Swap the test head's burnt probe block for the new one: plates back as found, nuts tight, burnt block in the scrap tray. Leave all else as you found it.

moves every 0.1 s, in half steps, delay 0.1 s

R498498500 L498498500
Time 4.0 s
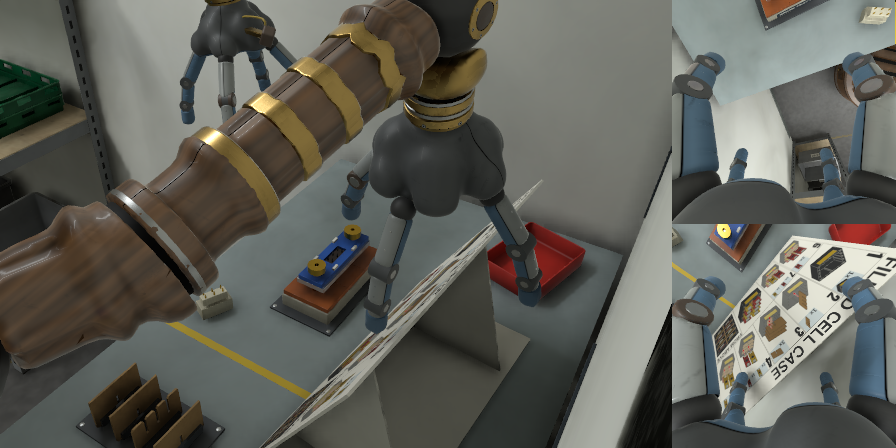C537 R532609383512598518580502439195t500390679i609500679m500609679r391500679e447567304 L471622488516599496487498401195t500610679i610500679m500390679r390500679e359574509

hold
L501498496
L504494488498500498500
L509492483499500496500
L514490478499502494500e515508484
L519486471499502494500e518510478
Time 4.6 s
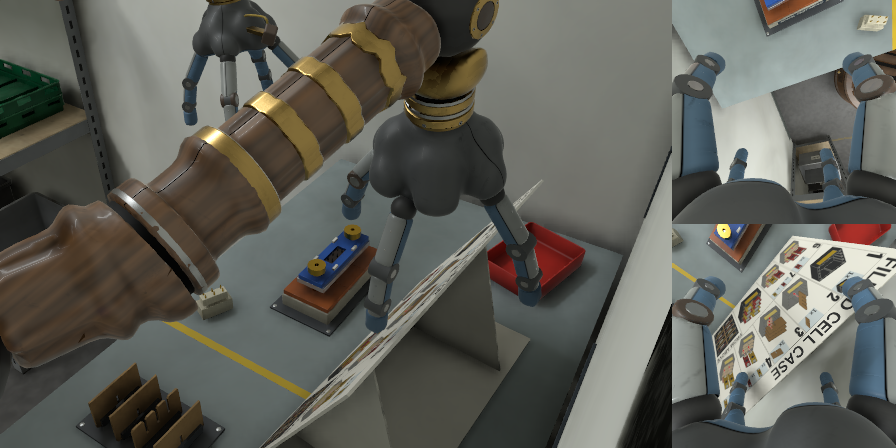C537 R532609383512598518580502439195t500390679i609500679m500609679r391500679e447567304 L473621486518598495487497401195t500610679i610500679m500390679r390500679e359574508

L520484465497502493500e520510477
L523482459497502491500e520510473
L523480455497502491500e521514469
L524476449496500489500e522514465
L525476445496500489500e520516461
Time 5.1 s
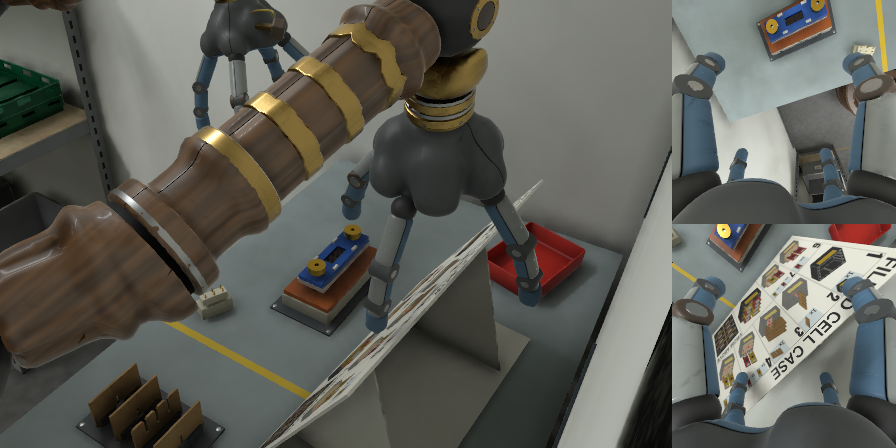C537 R532609383512598518580502439195t500390679i609500679m500609679r391500679e447567304 L479617475524597492485495401195t500610679i610500679m500390679r390500679e364578501

L525478443496502489500e519516456
L521478441494502489500e517518454
L518476438494500489500e514518450
L516478438494500489500e510518447
L512480437494500489500e507518444
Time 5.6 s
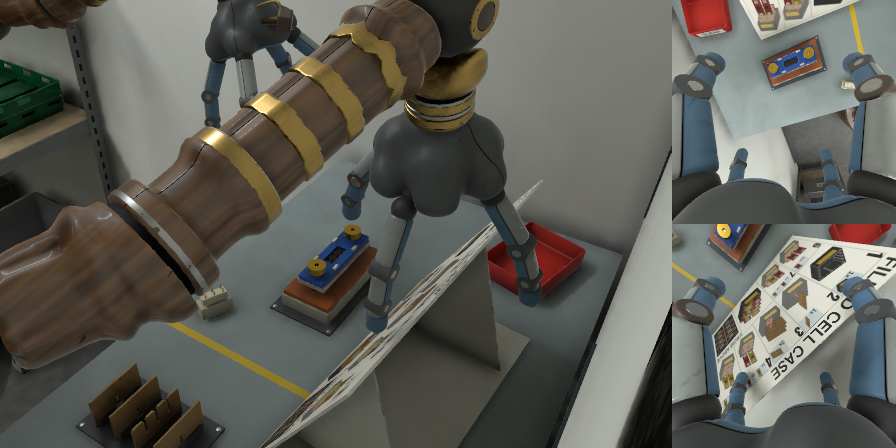C537 R532609383512598518580502439195t500390679i609500679m500609679r391500679e447567304 L486610458533594486484491402195t500610679i610500679m500390679r390500679e368583488

L508482436493498491500e503518442
L502486438493498491500e499518441
L497490441493498493500e493518440
L491492444493496493500e491518440
L486496445493496495500e485516443
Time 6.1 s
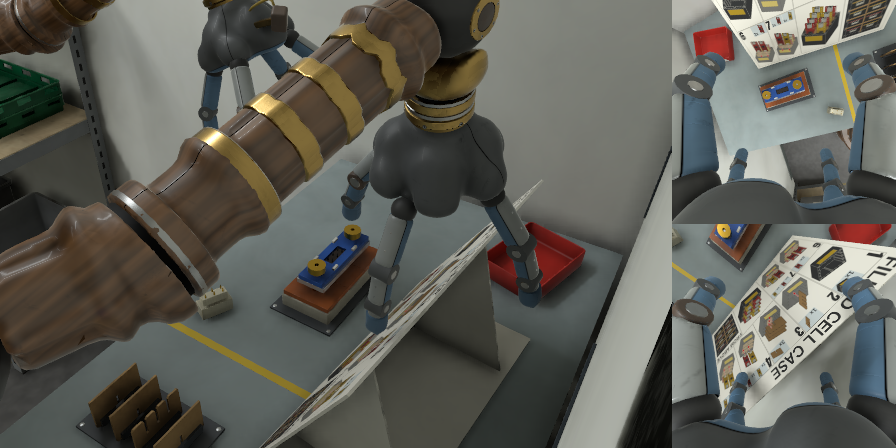C537 R532609383512598518580502439195t500390679i609500679m500609679r391500679e447567304 L488606441540590481485486402195t500610679i610500679m500390679r390500679e368588472

L481502451494496497500e480514444
L475506456496496497500e474512445
L470512459496496499500e468512448
L465514464496494499500e465510452
L460518469498494502500e462508458
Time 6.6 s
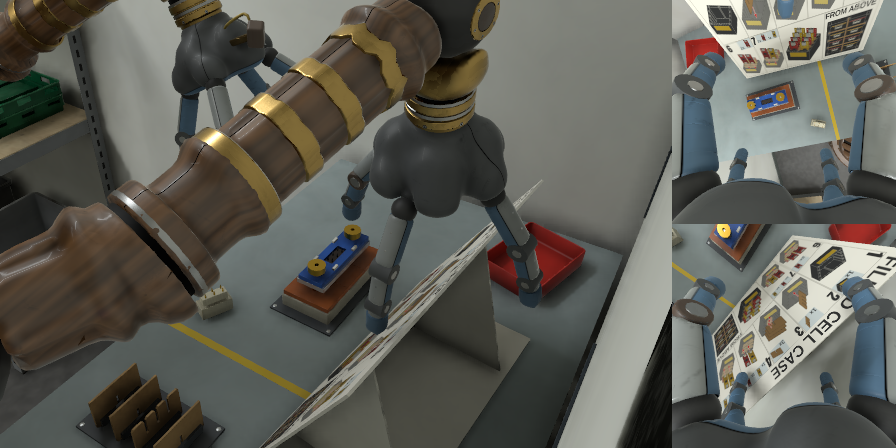C537 R532609383512598518580502439195t500390679i609500679m500609679r391500679e447567304 L483608428542588478488481402195t500610679i610500679m500390679r390500679e361592456

L457522475500494502500e461506462
L455524479499496504500
L450528484501496504500
L449530490501496504500e455502475
L446530494503494507500e456502485
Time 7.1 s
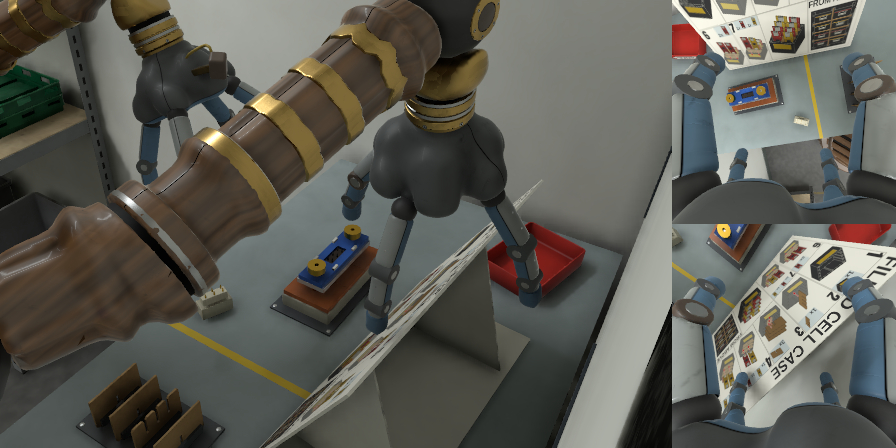C537 R532609383512598518580502439195t500390679i609500679m500609679r391500679e447567304 L471615422541589480493481402195t500610679i610500679m500390679r390500679e348594444

L441532499505494507500e454500487
L444530505505496507500e455498489
L448528508505496507500e460498494
L450528510505496507500e462498496
L452526511507498505500e464498498
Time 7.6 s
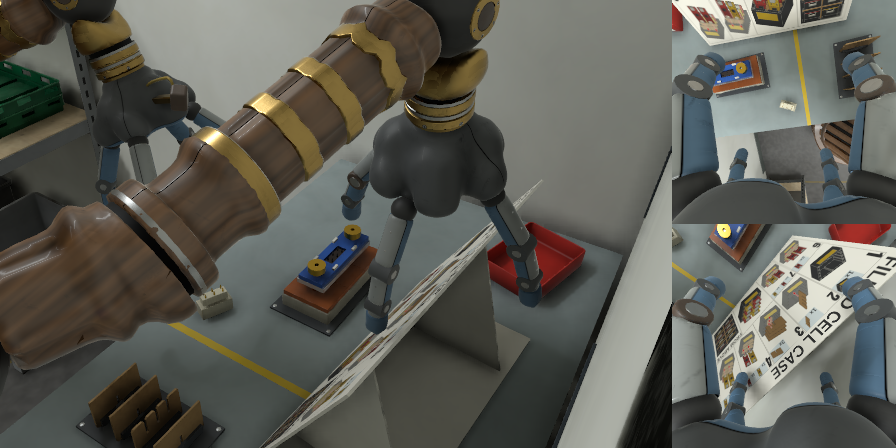C537 R532609383512598518580502439195t500390679i609500679m500609679r391500679e447567304 L456624423536592485499484401195t500610679i610500679m500390679r390500679e334594440

L455522513507498505500e467496501
L457520516505498505500e471496504
L461518516505498505500e475496504
L465514515505498505500e479498505
L470512513505498505500e483498505
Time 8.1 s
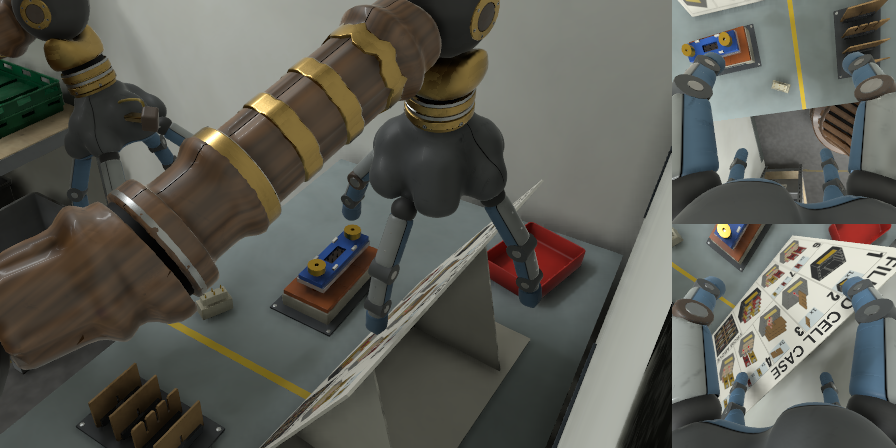C537 R532609383512598518580502439195t500390679i609500679m500609679r391500679e447567304 L445630427532594491501490401195t500610679i610500679m500390679r390500679e323593440

L474510512506500503500e487498504
L480508511504500503500e490498502
L485506508e495498503
L489502504502498500500
hold
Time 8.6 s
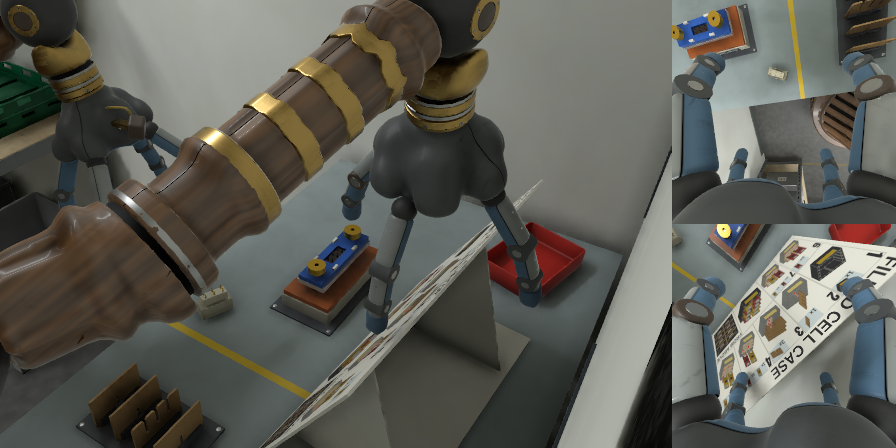C537 R532609383512598518580502439195t500390679i609500679m500609679r391500679e447567304 L440632429530595494502493400195t500610679i610500679m500390679r390500679e318592441

hold
hold
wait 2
L495498503
hold
hold
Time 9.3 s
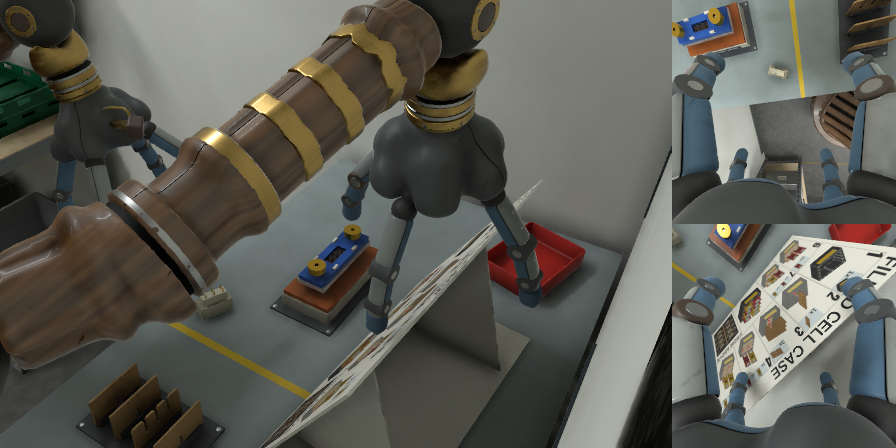C537 R532609383512598518580502439195t500390679i609500679m500609679r391500679e447567304 L440632430530595495503494400195t500610679i610500679m500390679r390500679e318592441

R496474501t500501500i499500500m500499500r501500500 Lt500499500i499500500m500501500r501500500
R496450501t500507500i494500500m500494500r506500500 Lt500493500i493500500m500507500r507500500
R488442498499500496500t500512500i488500500m500488500r512500500 Lt500488500i488500500m500512500r512500500
R473446494495500491500t500511500i489500500m500489500r511500500 Lt500489500i489500500m500511500r511500500
R446458485494502489500t500508500i489500500m500489500r511500500e473516480 Lt500492500i489500500m500511500r511500500
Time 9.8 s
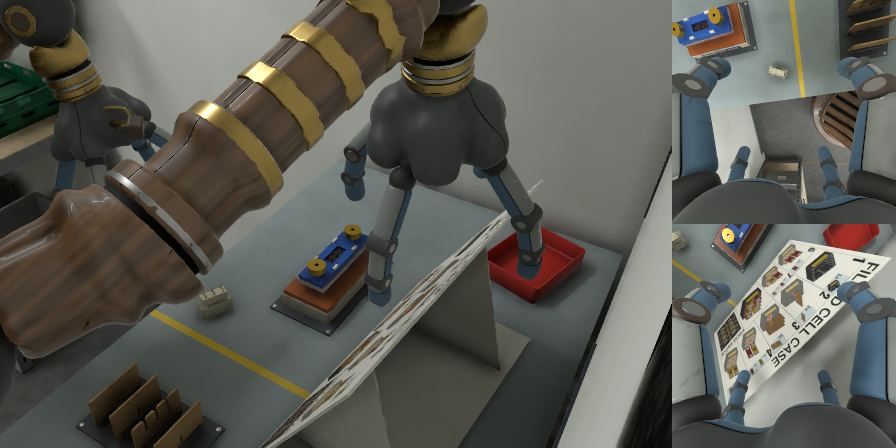C537 R531599382514597517580499439180t500400679i600500679m500600679r400500679e449565304 L440632430530595495503494400181t500600679i600500679m500400679r400500679e318592441

R421474477494502487500t500505500i489500500m500489500r511500500e447532476 Lt500495500i489500500m500511500r511500500
R409488474492502485500t500505500i489500500m500489500r511500500e428544481 Lt500495500i489500500m500511500r511500500
R409496474492502487500t500506500i489500500m500489500r511500500e423544488 Lt500494500i489500500m500511500r511500500
R426498480494502489500t500507500i489500500m500489500r511500500e436534492 Lt500493500i489500500m500511500r511500500
R449500488495500493500t500508500i489500500m500489500r511500500 Lt500492500i489500500m500511500r511500500
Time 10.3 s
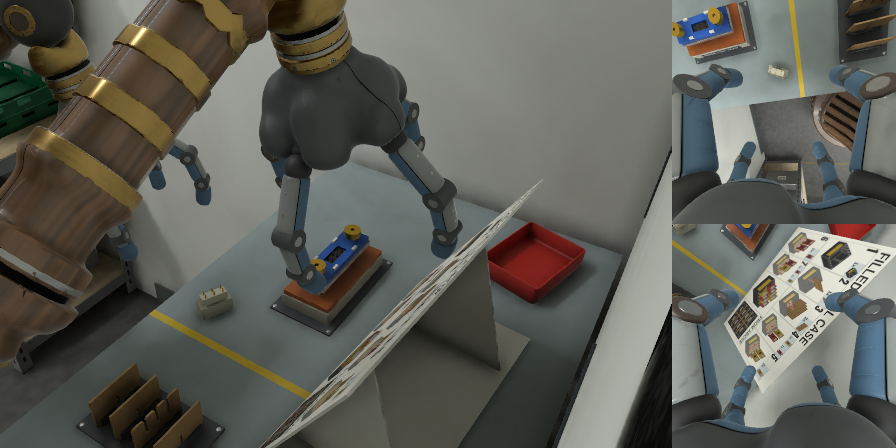C537 R509594375529595511577484438151t500411679i582500679m500582679r418500679e429577298 L439632429530595495503494400151t500589679i582500679m500418679r418500679e318592441

R475502494t500508500i489500500m500489500r511500500 Lt500492500i489500500m500511500r511500500
R492502499t500509500i489500500m500489500r511500500 Lt500491500i488500500m500512500r512500500
Rt500509500i489500500m500489500r511500500 Lt500491500i488500500m500512500r512500500
Rt500509500i488500500m500488500r512500500 Lt500491500i495500500m500505500r505500500
Rt500509500i488500500m500488500r512500500 Lt500491500i496500500m500504500r504500500
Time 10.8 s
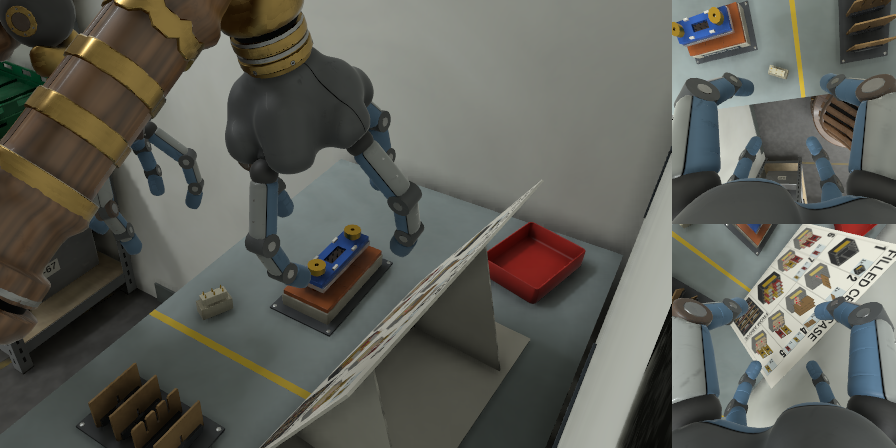C537 R507594374530595510577483439124t500424679i567500679m500567679r433500679e426578298 L440632430530595495503494400123t500576679i567500679m500434679r433500679e318592441

Rt500510500i488500500m500488500r512500500 Lt500490500
R494496501t500511500i487500500m500487500r513500500 Lt500496500i491500499m500509499r509500499
R493496503t500512500i487500500m500487500r513500500 L496498499i499500500m500501500r501500500
Rt500512500i487500500m500487500r513500500 Lt500498500i498500500m500502500r502500500
R496498501t500513499i487500499m500487499r513500499 Lt500496499i503500500m500497500r497500500
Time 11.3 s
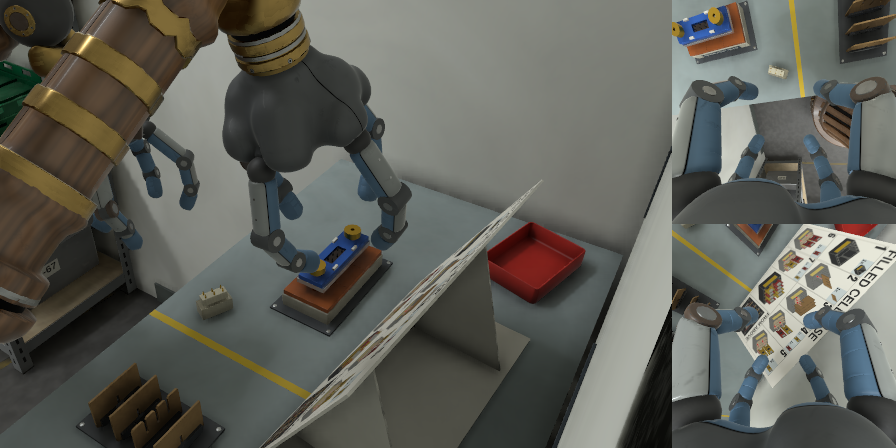C537 R506594374529595510577483439088t500441679i548500679m500548679r452500679e426578298 L439632429530595495503494400109t500568679i561500679m500439679r439500679e318592441

Rt500513499i487500499m500487499r513500499 L498500502t500497500
Rt500513500i494500500m500494500r506500500
Rt500512500i495500500m500495500r505500500
Rt500512500i497500500m500497500r503500500
Rt500507497i486500495m500486495r514500495
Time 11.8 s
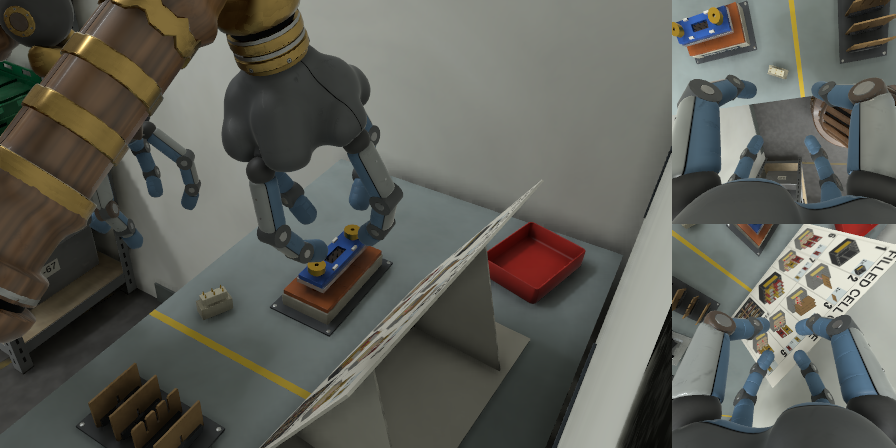C537 R506594374529595510577483439055t500461679i535500679m500535679r465500679e426578298 L439632429530595495503494400108t500564679i564500679m500436679r436500679e318592441

Rt500501500i498500500m500498500r502500500
R498498502t500502499i498500499m500498499r502500499
R499496506500502498500t500515494i483500491m500483491r517500491
R498494510502504498500t500499501i503500501m500503501r497500501
R500492514504506499500t500499501i501500501m500501501r499500501
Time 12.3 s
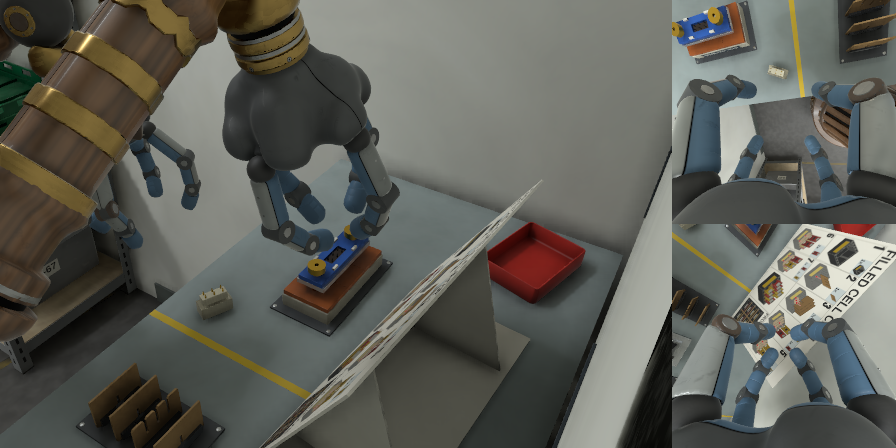C537 R506594375530595510576483437027t500474675i520500673m500520673r480500673e426578299 L439632429530595495503494400108t500564679i564500679m500436679r436500679e318592441

R501490518506508499500t500493504i512500506m500512506r488500506
R503488523508510499500e496510526
R502488527510512498500i505500502e493512531
R502488529512514498500e493512531
R501486531512516498500m500501500r499500500e495512534
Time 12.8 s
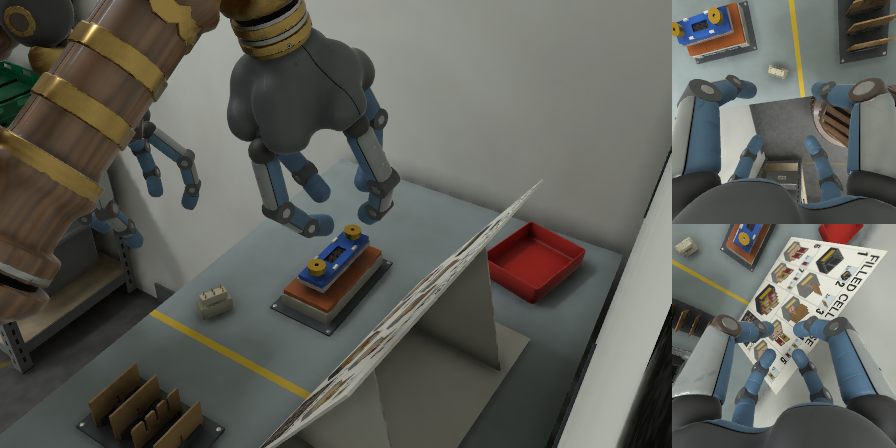C537 R507591381532594515570487430045t500467679i532500679m500532679r468500679e426580304 L439632429530595495503494400108t500564679i564500679m500436679r436500679e318592441

R499486534514516500500e492512537
R499488534516518500500e490514539
R497490534516522500500e486516540
R495492534516522502500e483516544
R493496533517524505500e479516545
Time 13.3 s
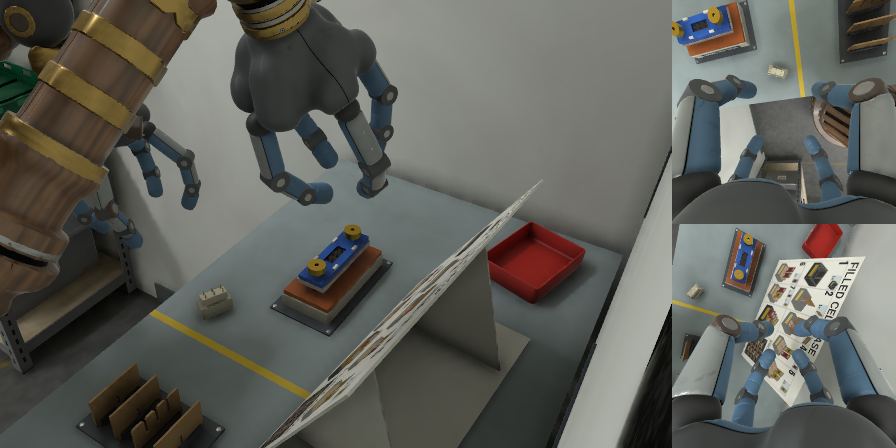C537 R508588390534592522556499417046t500467679i533500679m500532679r468500679e424583314 L439632429530595495503494400108t500564679i564500679m500436679r436500679e318592441

R491500531517526505500e475516545
R489502529517526507500e471516542
R486508526517528507500e467516541
R482514522517528509500e464516539
R479518517515530510500e460514538
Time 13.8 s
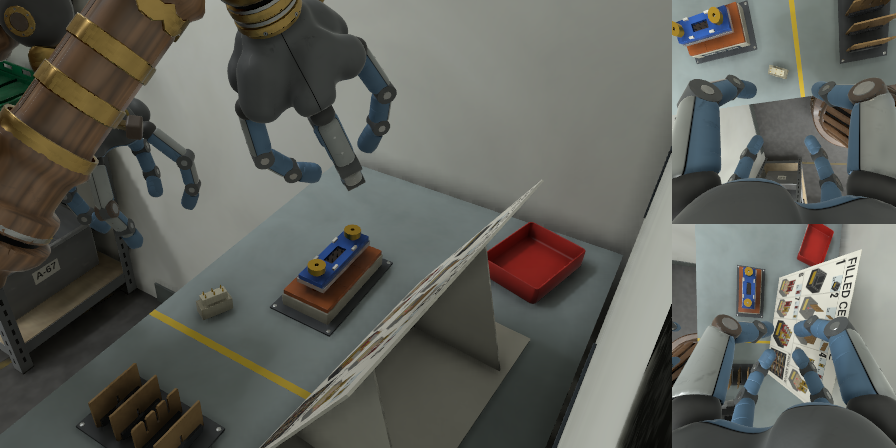C537 R505590398534590528533517407046t500467679i533500679m500532679r468500679e416588326 L439632430530595495503494400108t500564679i564500679m500436679r436500679e318592441

R478522513514530512500e458512536
R474528510512530512500e455512531
R471534506510530514500e454512525
R468538499510532514500e452510521
R467542493508532515500e449510516
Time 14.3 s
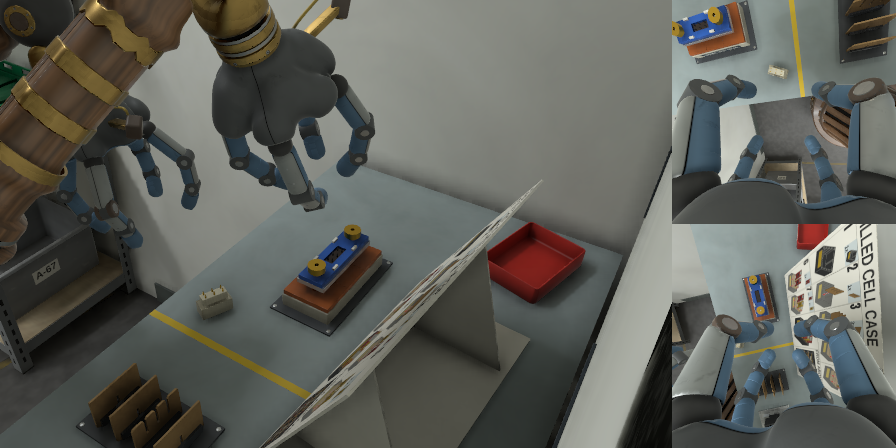C537 R499597400531590530502531405046t500467679i533500679m500532679r468500679e404591335 L439632430530595495503494400108t500564679i564500679m500436679r436500679e318592441

R465544489506530515500e451508513
R464548484504530515500
R463548478502530514500
R462548474500528514500
R462548472498526512500
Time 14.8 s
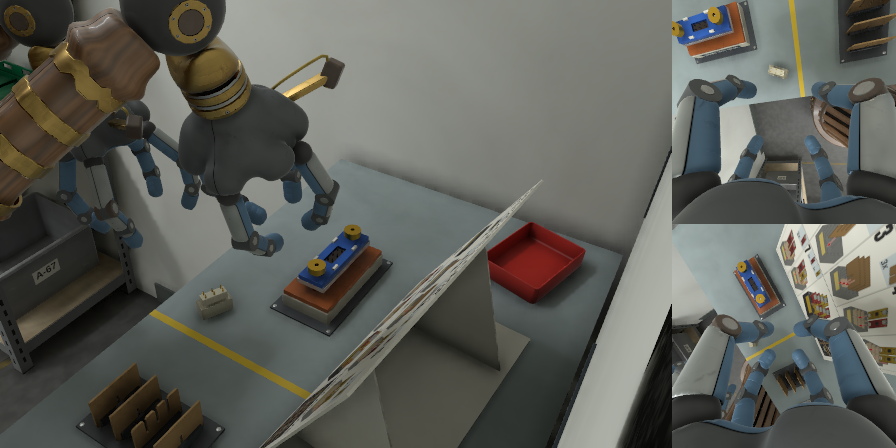C537 R490611396526593526470533411046t500467679i533500679m500532679r468500679e390594338 L439632430530595495503494400108t500564679i564500679m500436679r436500679e318592441

R463546468498526512500e457502491
R463544466496526512500e462502484
R462548460496526512500e463500480
R462546456495524509500e462500482
R468536461495522509500e470500485
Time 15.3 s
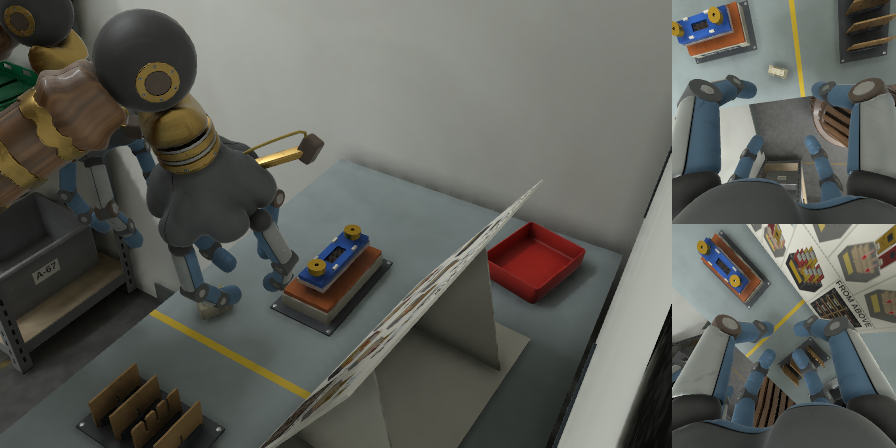C537 R480624386521596519447527420046t500467679i533500679m500532679r468500679e378594335 L439632430530595495503494400108t500564679i564500679m500436679r436500679e318592441

R473530465495518507500e476498486
R475528468493516505500e478498484
R479524468493514505500e480498485
R482520471495512503500e484498487
R486514475495510503500e487498490
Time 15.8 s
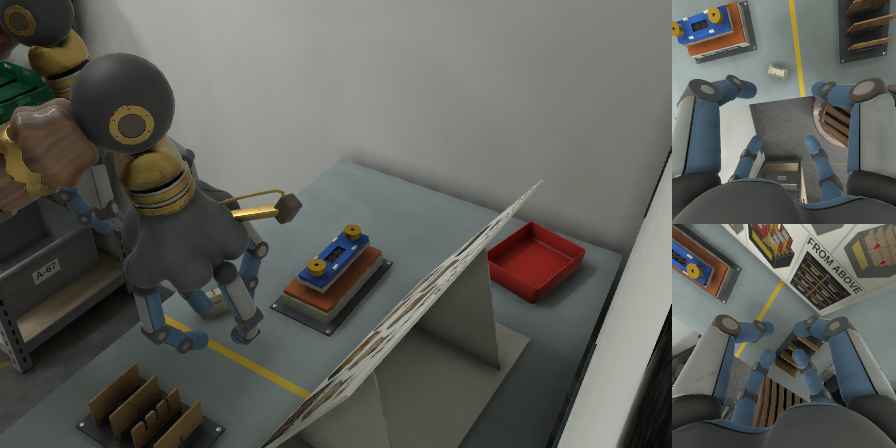C537 R473632377518598511433520429046t500467679i533500679m500532679r468500679e370594331 L439632430530595495503494400108t500564679i564500679m500436679r436500679e318592441

R487512482496508501500e491500493
R490508486498506502500e493500493
R493504493
R496500497
hold
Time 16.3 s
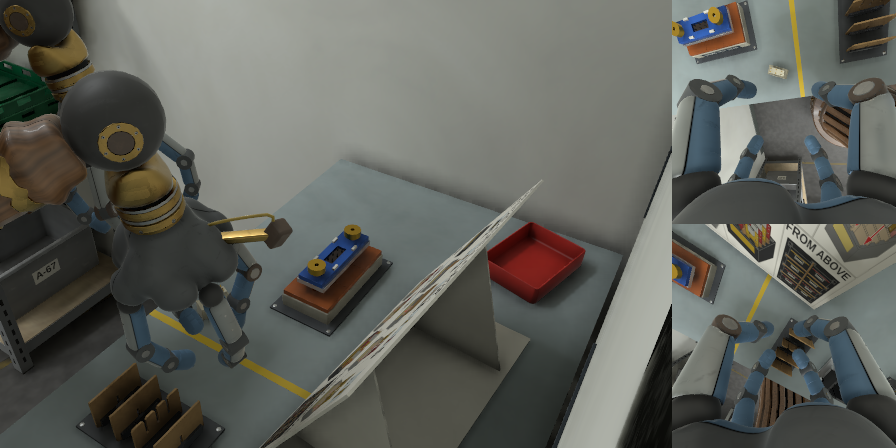C537 R471634373517598508429517432046t500467679i533500679m500532679r468500679e367593328 L439632430530595495503494400108t500564679i564500679m500436679r436500679e318592441

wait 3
R500498500
hold
hold
R498500500
B502502500
B507508499
B513515497
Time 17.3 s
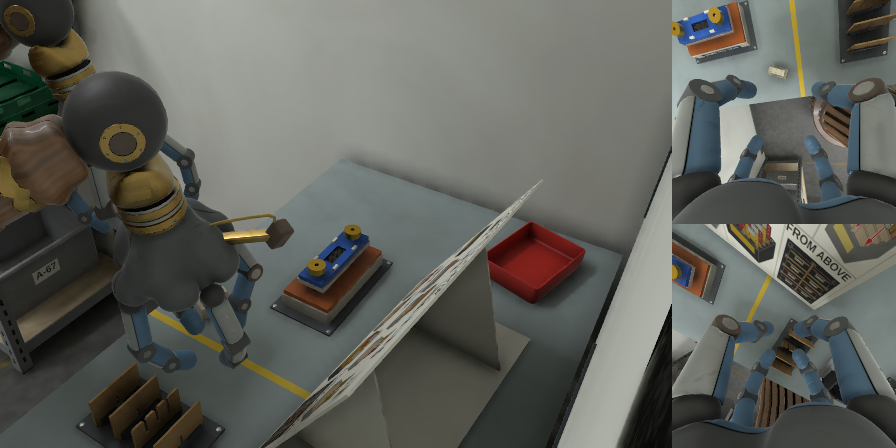C537 R472634373517598508429518432046t500467679i533500679m500532679r468500679e367593329 L440632430530595495503494400108t500564679i564500679m500436679r436500679e318592441

R501498504498500500500 B520522495
B526528495
R501500506 B531534494
B536538493
B540542492
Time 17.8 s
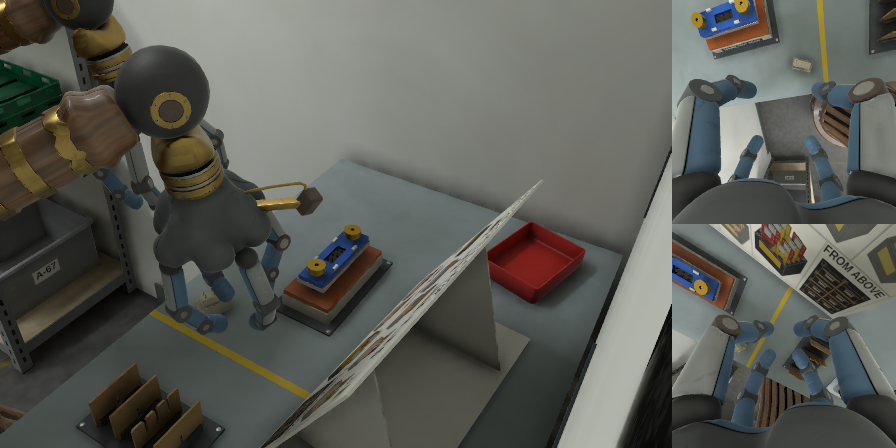C537 R479634389517598507428517433046t500467679i533500679m500532679r468500679e374593344 L448632446530595494501494400108t500564679i564500679m500436679r436500679e326592457

B542546491
B544548490
B546550490
B546550491
B546550491
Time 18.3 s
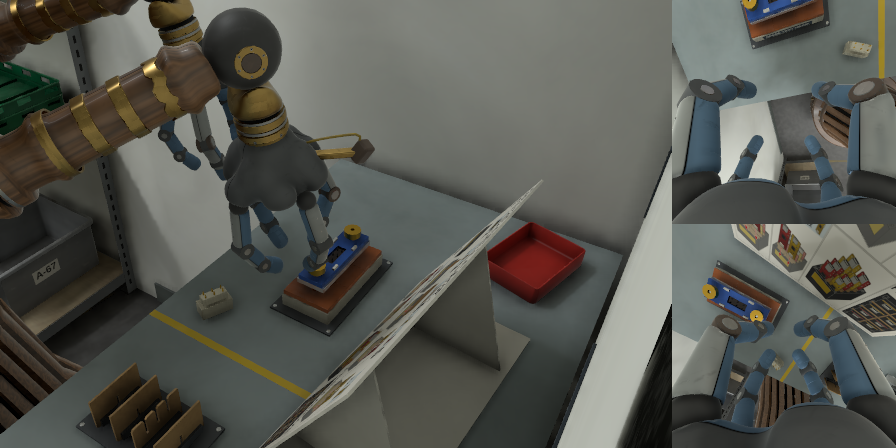C537 R496635419517598506425517436046t500467679i533500679m500532679r468500679e390593381 L467632478530595493497494400108t500564679i564500679m500436679r436500679e347592496

B545548491
B542546491
B539542492
B535538493
B530533494
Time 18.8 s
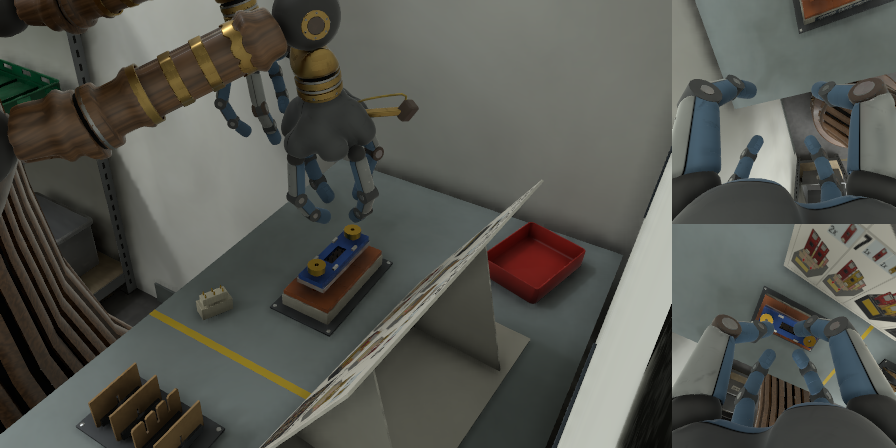C537 R510634443517598505423517438046t500467679i533500679m500532679r468500679e401593405 L483632502530595492494493400108t500564679i564500679m500436679r436500679e361592521

B525527495
B520521496
B513515497
B507508498
hold
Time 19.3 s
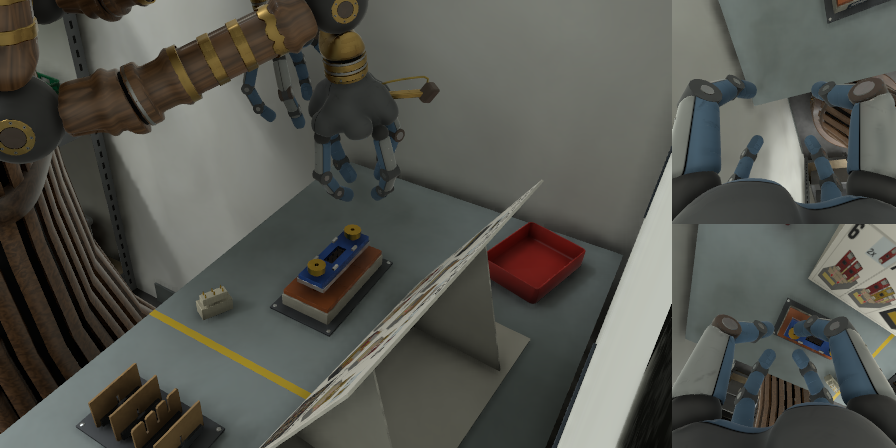C537 R517635455517598505422517440046t500467679i533500679m500532679r468500679e409593421 L491632515529595491492493401108t500564679i564500679m500436679r436500679e371592538

hold
hold
hold
hold
hold
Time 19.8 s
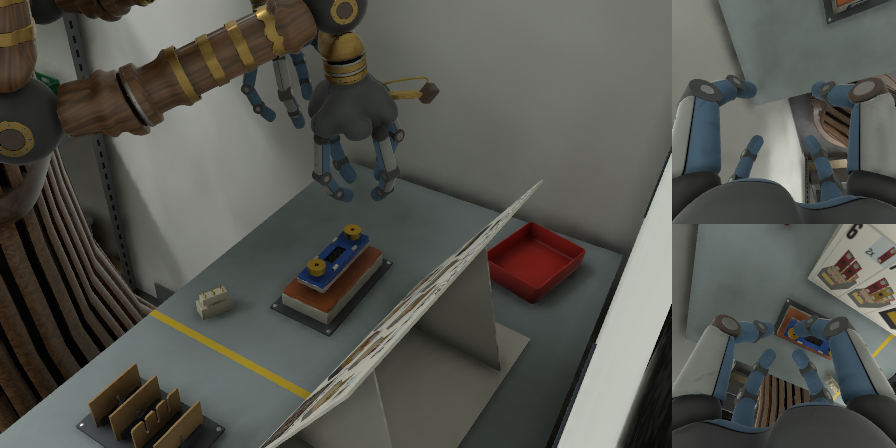C537 R517634454517598505422517440046t500467679i533500679m500532679r468500679e409593422 L491632514529595492492494400108t500564679i564500679m500436679r436500679e372592538

hold
hold
hold
R492516494498500506500i499500500m500499500r501500500
R489534487495500514500t500504499i494500498m500495498r505500498
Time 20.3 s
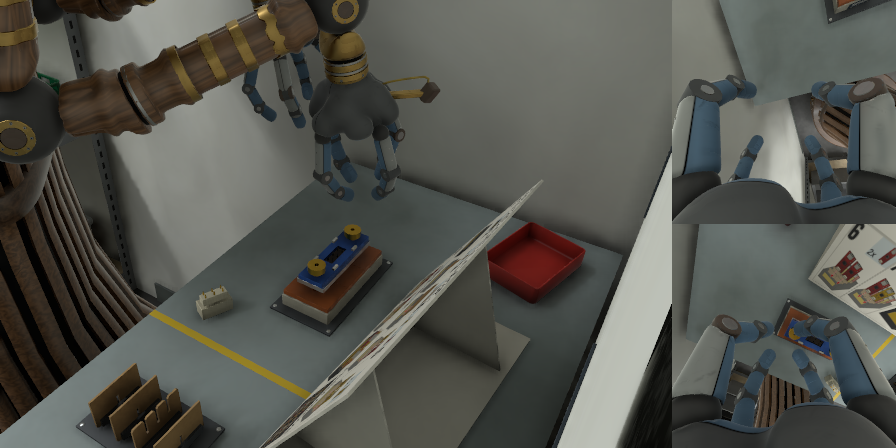C537 R517635455517598505422517440046t500467679i533500679m500532679r468500679e409593422 L491632515529595492492494400108t500564679i564500679m500436679r436500679e372592538

R487544483495500518500t500502500i497500500m500498500r502500500
R485550483495500520500i498500499m500498499r502500499
R487546489495500516500t500503499i495500498m500494498r506500498
R492534496496500510500t500501500i499500500m500499500r501500500
R496524498498500506500t500503499i496500499m500496499r504500499
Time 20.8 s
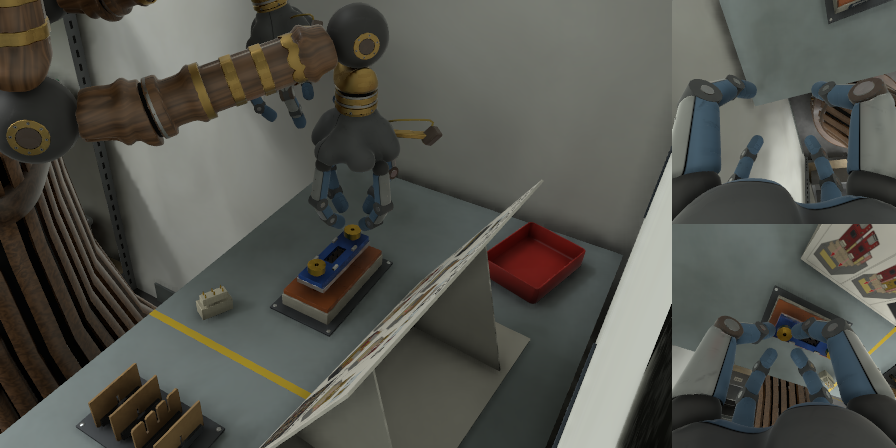C537 R514647451501600501421502439037t500470678i527500677m500527677r473500677e413594423 L492632515529595492492494400108t500564679i564500679m500436679r436500679e372592538

R498520500t500500501i503500502m500503502r497500502
R498518500
R496518500
R498512500500492498500
R498506500500486498500i501500500
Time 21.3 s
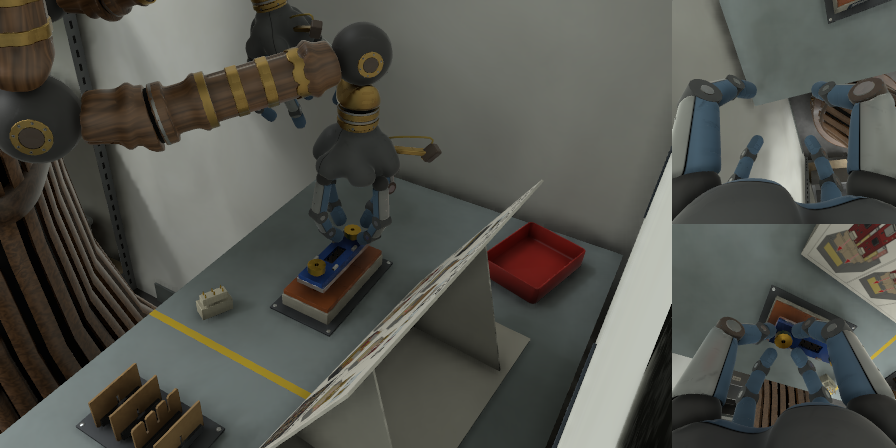C537 R513653451500600500421500439039t500471679i529500679m500529679r471500679e414594423 L491632515529595492492494400108t500564679i564500679m500436679r436500679e372592538

R498502500500490500500
hold
hold
hold
Rt500506500i494500500m500494500r506500500
Rt500512500i489500500m500489500r511500500
